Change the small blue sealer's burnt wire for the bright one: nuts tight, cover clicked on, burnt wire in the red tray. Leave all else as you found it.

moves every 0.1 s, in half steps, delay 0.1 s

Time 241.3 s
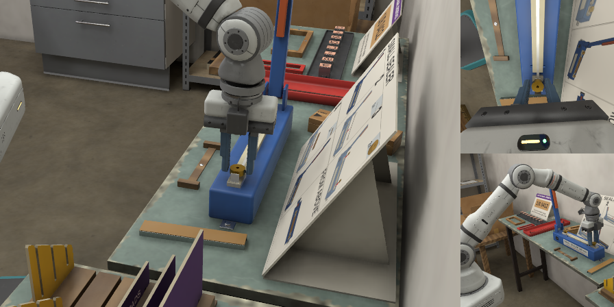C528 R508627477500600500600500494030e432527510

R496498499500386498490
R500498500500468500500
R502500502500560500500
R504500501500618500500
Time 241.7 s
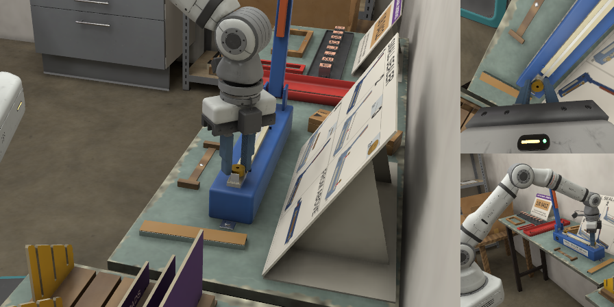C528 R508627477500600500591500541025e432527510

R504500501500630500500
R504500499500630502500
R504500497500630502500
R504500497500632502500
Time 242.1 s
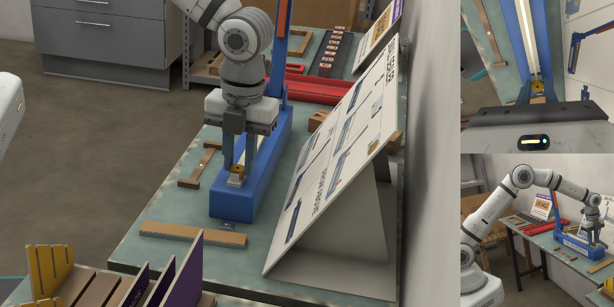C528 R509627477500600500590500456024e432527510

R501500496498616502510
R500500498500532500505
R496500503500438500500
R494500503500382500500
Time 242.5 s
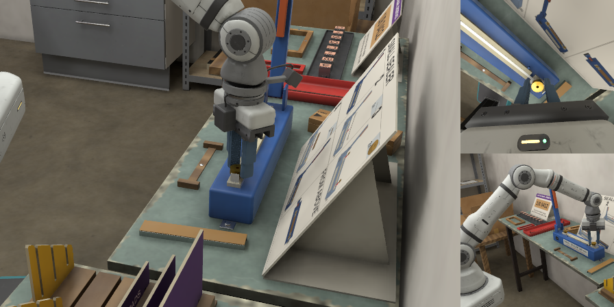C528 R509627477500600500559500419029e432528510

R497500505500370500500
R496500503502370500500
R494498501502370500500
R494500499500370498500
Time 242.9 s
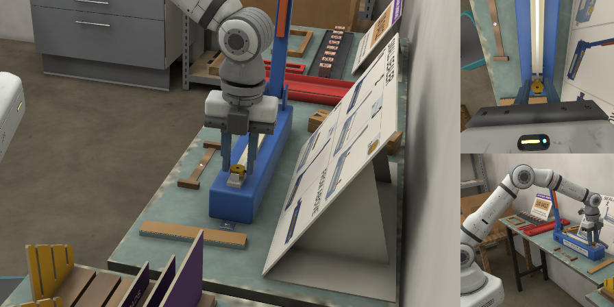C528 R508627478500600500600500494029e432527510

R495500497500378498500
R496500499500418500500
R498498498500464500500
hold
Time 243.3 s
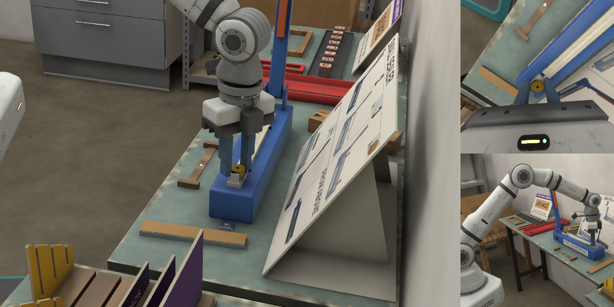C528 R507627477500600500581500559029e431527510

hold
hold
R502500502500550500490
R505500503500600500500
